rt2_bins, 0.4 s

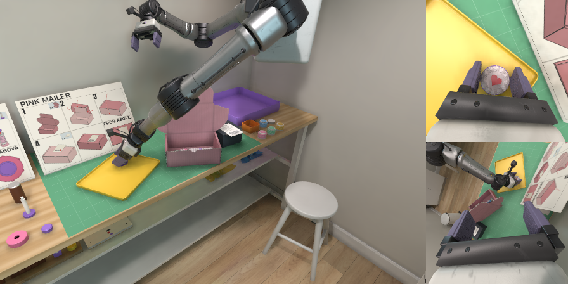R 515 -128 445, 1 70 -71, 94 -25 -23, 94. L 612 110 27, 67 13 -73, 19 -98 0, 57. Base. Camera 205 1009 664, 1 -86 -51, -100 -3 3

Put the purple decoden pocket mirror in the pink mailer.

0 128 128 128 128 128 128 0 121 126 146 128 128 128 131 128 128 128
